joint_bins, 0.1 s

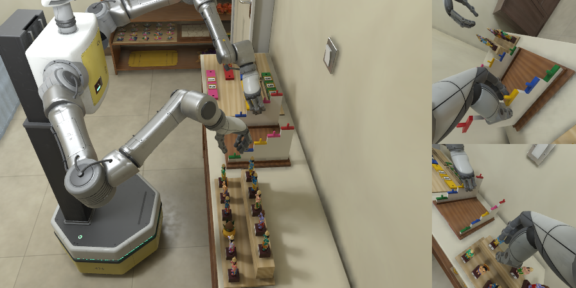R joints 44 72 -25 118 76 -75 23, 631 -338 236, 0 0 -100, 90 44 0, 28, tips 15 29 134, 25 72 135, 6 73 135, -11 73 131. L joints 101 42 -110 94 101 -17 -30, 738 23 120, 40 4 -92, -1 100 3, 29, tips 15 -27 134, 24 -73 136, 7 -72 135, -11 -69 131. Torso joints 670. Base. Camera 605 -1189 1045, -2 73 -68, 100 4 1

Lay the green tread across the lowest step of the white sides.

128 128 128 128 128 128 128 69 128 128 128 128 128 128 128 128 128 128 128 128 137 133 126 136 126 126 139 69 128 129 128 128 126 128 127 126 128 128 125 128 128 128 128 128
